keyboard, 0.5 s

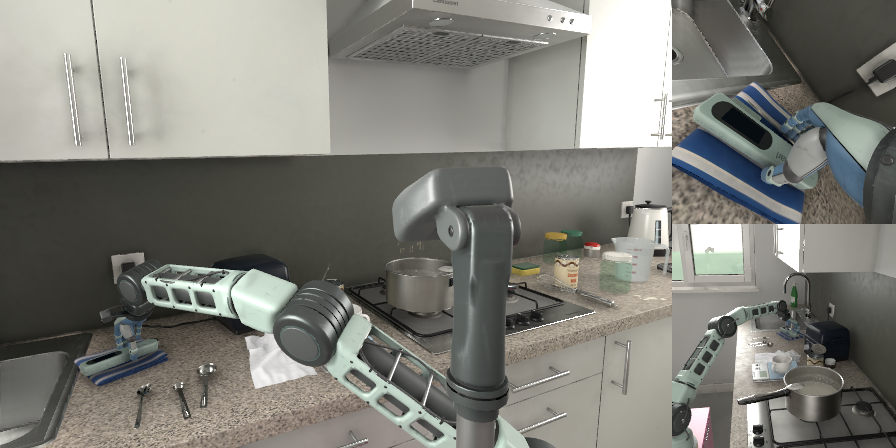R -507 440 905, -1 100 0, -73 -1 69, 53, tips 13 7 105, 18 72 106, 3 73 106, -11 71 103, -23 73 92. Camera 468, 0 16 99, 100 3 0

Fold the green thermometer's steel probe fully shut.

> d1 s2 x26 thumb 0 13 -2 index 0 -11 -1 middle 0 -9 -1 ring 0 -3 -1 little 0 -7 0
